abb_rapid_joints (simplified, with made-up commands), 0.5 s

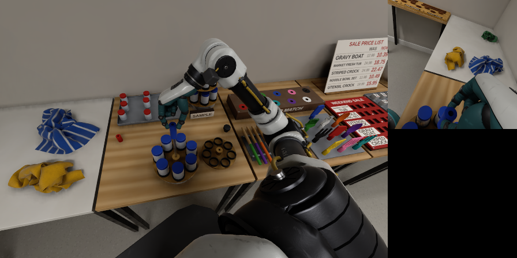R joints 28 53 133 100 -94 7, 362 -194 265, -24 21 -95, 57 82 4, 8, tips 15 30 124, 16 63 125, 7 44 66, -10 41 59, -21 41 53. Torso joints 316. Base. Head -37 48. Camera 82 -51 630, 49 -39 -78, -59 -80 3
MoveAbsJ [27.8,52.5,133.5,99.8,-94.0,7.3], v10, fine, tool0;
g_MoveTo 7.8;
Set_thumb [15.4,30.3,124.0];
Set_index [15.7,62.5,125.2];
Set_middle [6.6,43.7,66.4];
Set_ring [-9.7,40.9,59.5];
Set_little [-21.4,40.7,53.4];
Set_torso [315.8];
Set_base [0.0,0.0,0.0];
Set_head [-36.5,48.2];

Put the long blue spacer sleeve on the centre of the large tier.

MoveAbsJ [19.9,50.4,133.7,93.5,-91.6,1.9], v80, fine, tool0;
g_MoveTo 0.0;
Set_thumb [16.1,36.0,122.7];
Set_index [15.8,58.1,123.9];
Set_middle [6.6,43.7,66.3];
Set_ring [-9.8,41.0,59.3];
Set_little [-21.1,40.7,53.2];
Set_base [-0.1,-0.2,0.0];
